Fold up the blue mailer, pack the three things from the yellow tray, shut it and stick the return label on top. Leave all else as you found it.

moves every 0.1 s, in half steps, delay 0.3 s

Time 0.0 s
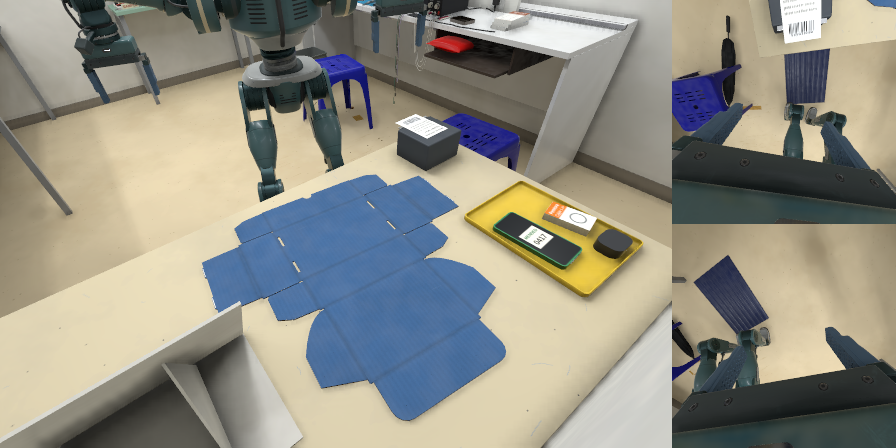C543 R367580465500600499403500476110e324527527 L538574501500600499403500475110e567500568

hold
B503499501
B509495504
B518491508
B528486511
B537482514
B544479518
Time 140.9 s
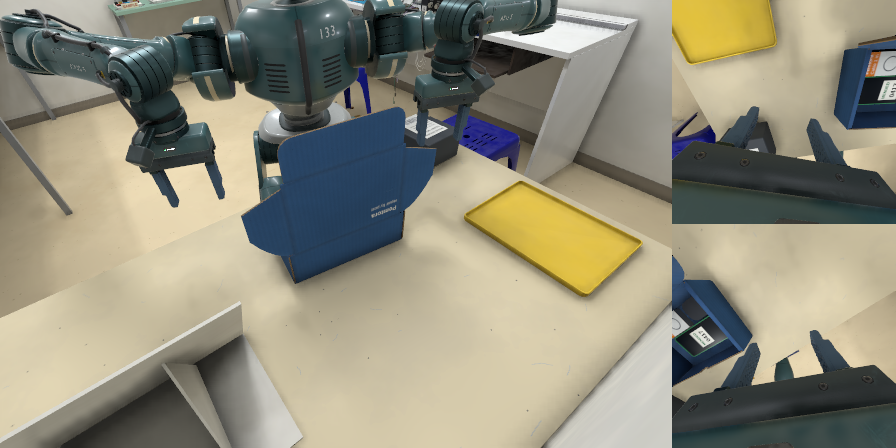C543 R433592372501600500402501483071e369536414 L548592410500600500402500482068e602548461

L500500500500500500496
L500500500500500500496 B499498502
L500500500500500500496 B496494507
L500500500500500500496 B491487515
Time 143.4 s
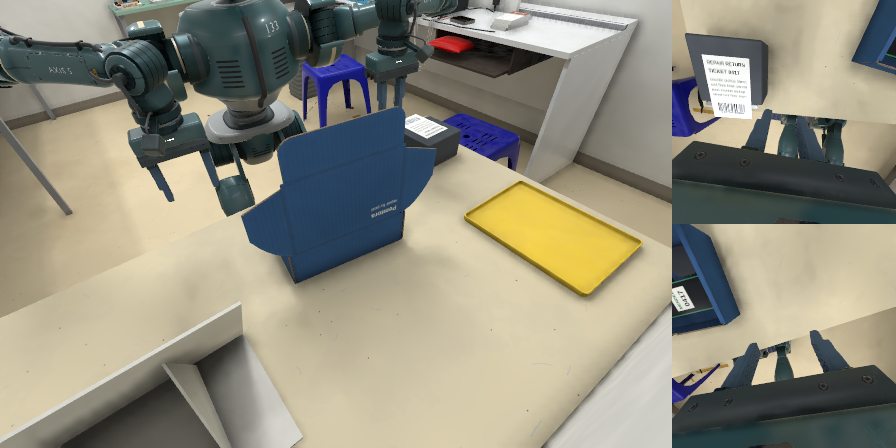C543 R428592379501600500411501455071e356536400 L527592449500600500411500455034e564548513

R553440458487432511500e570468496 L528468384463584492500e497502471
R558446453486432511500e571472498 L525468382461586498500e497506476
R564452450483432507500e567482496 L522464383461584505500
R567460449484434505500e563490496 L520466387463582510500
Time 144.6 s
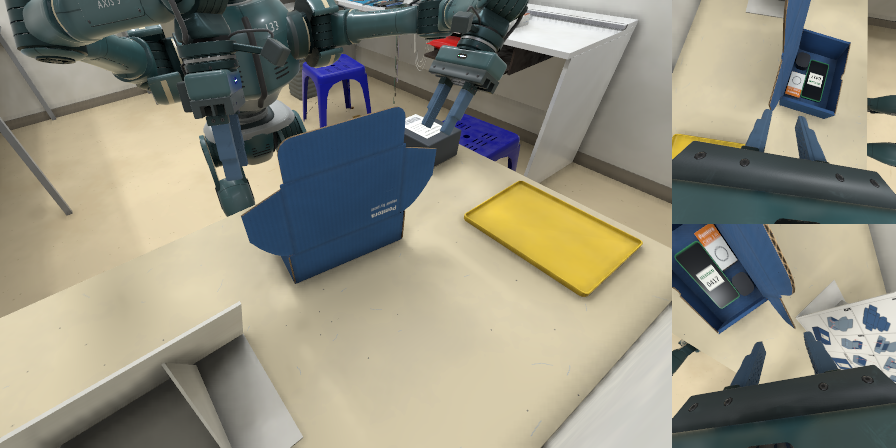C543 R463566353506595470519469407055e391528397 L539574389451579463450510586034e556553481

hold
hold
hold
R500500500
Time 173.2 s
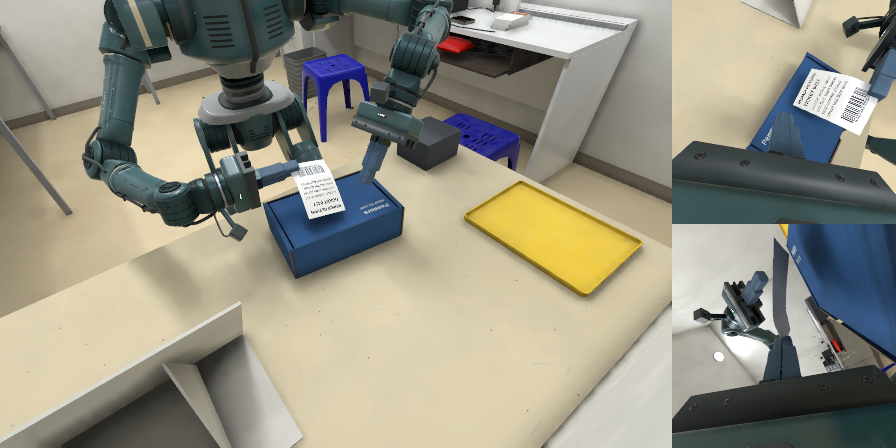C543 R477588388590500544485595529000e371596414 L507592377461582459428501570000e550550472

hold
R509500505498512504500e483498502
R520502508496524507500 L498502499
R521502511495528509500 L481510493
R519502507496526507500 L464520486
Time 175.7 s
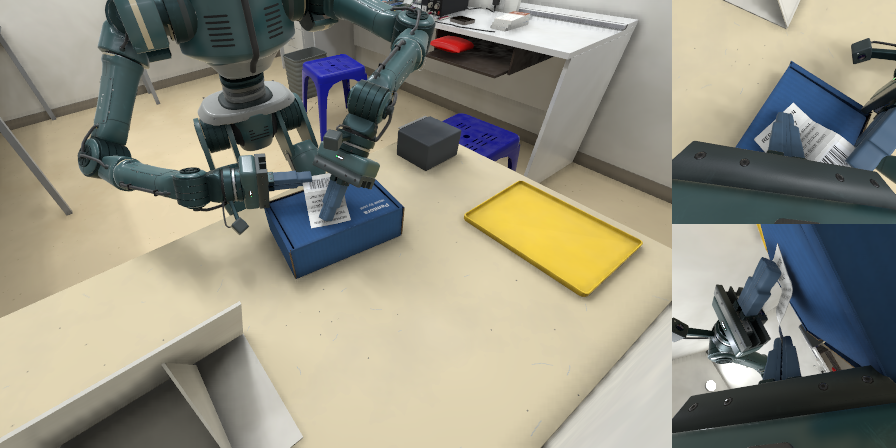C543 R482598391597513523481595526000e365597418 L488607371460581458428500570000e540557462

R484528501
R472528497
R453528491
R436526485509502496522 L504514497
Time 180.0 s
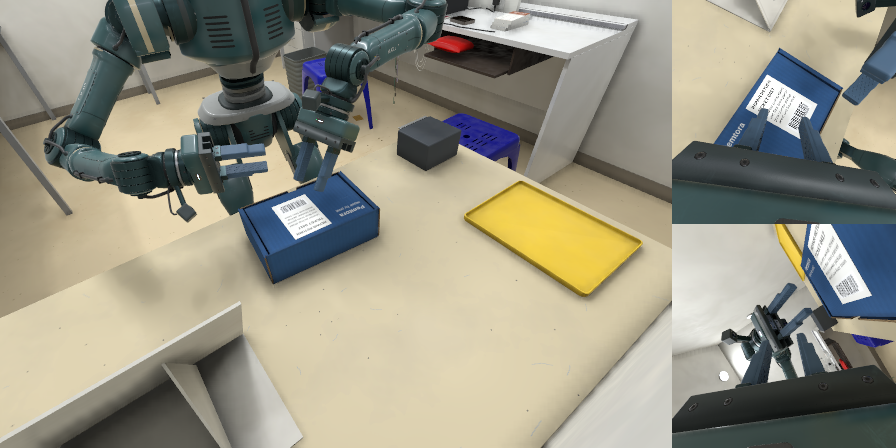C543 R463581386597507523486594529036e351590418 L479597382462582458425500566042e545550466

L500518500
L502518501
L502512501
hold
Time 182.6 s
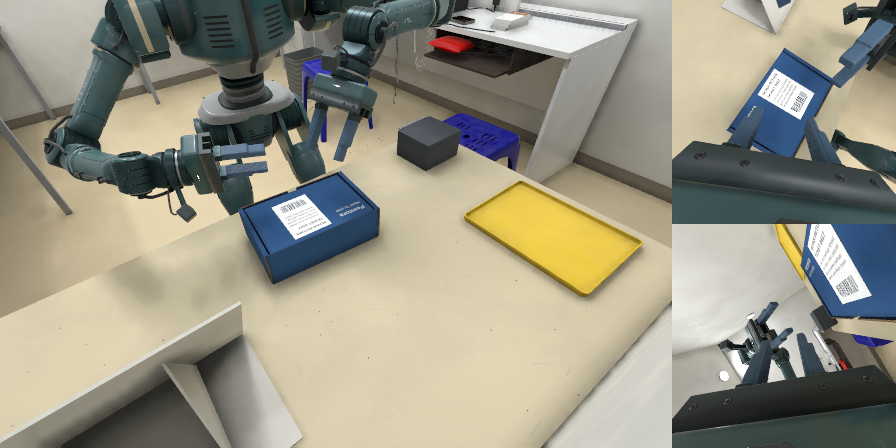C543 R463581386597507523486594529036e351590418 L489584390462582457425500566060e553544475

done
